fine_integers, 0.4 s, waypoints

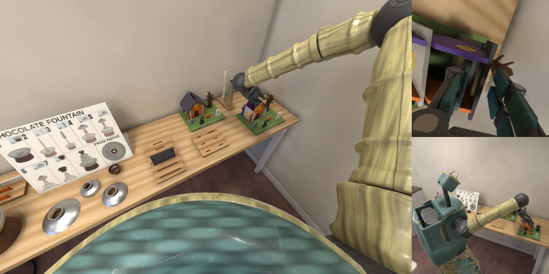R 853 -328 144, 34 -63 -70, 33 -62 71, 36. Base. Head -1 51. Camera 126 -2 696, 62 -1 -78, -2 -100 0
85348,-32760,14448,22868,5781,2417,3617,0,0,0,-164,8953

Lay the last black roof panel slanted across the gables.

84812,-31897,15520,22877,5752,2449,3600,-2,1,-2,-158,8953
